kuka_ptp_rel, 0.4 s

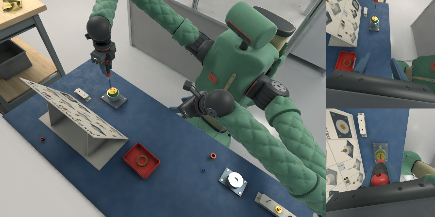R joints -36 121 57 114 118 -93 -63, 631 -340 225, 0 -1 -100, -93 -36 0, 32. L joints 105 49 -72 125 -58 66 -9, 547 30 271, 1 -66 -75, -100 -1 0, 58. Torso joints 454. Base. Camera 936 282 900, -43 -36 -82, -73 68 8

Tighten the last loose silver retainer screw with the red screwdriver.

R: PTP_REL {A1 2.51, A2 0.95, A3 -3.32, A4 0.05, A5 0.96, A6 1.59, A7 23.89}
R: GRIP(0.0)
L: PTP_REL {A1 0.06, A2 -0.02, A3 0.03, A4 -0.06, A5 0.06, A6 0.05, A7 0.01}
SET_torso({t1 -0.9})
